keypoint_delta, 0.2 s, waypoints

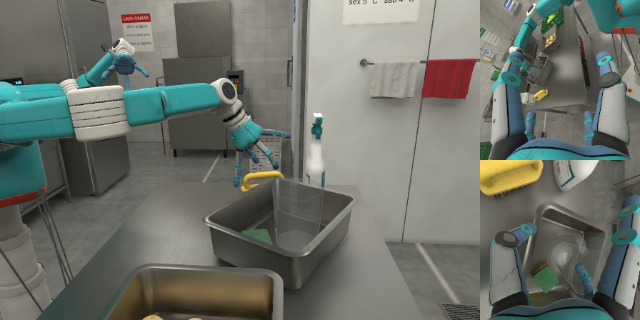R 57 287 825, 52 84 11, 43 -15 -89, 87, tips 0 -53 123, 96 0 108, 0 47 123, -96 0 109. L -414 83 1229, 26 42 -87, -96 0 -28, 126, tips 0 73 123, 73 0 123, 0 -73 123, -73 0 123. Camera 463, -1 32 95, 100 3 0

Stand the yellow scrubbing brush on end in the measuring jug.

R468516541524480499492504523t500508500i499500501m500488500r501500500 L499499500501501500501501500
